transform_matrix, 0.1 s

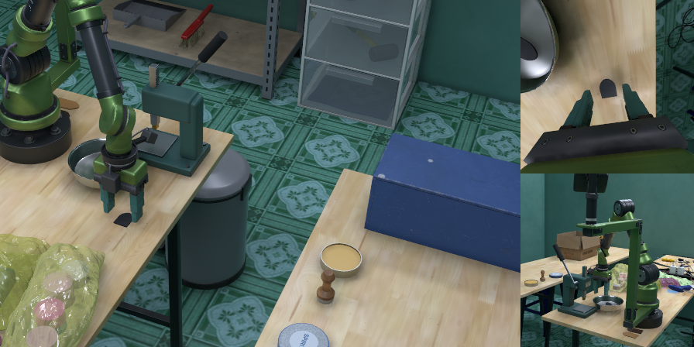R 307 -156 29, 0 0 -100, 100 -5 0, 54. Camera 979 -1319 1176, -25 75 -62, 93 35 5
matrix: 0.052 0.999 0.002 0.307 0.999 -0.052 0.003 -0.156 0.003 0.002 -1.000 0.029; gripper: 0.054

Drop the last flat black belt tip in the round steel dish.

matrix: 0.061 0.998 0.002 0.309 0.998 -0.061 0.003 -0.155 0.003 0.002 -1.000 0.025
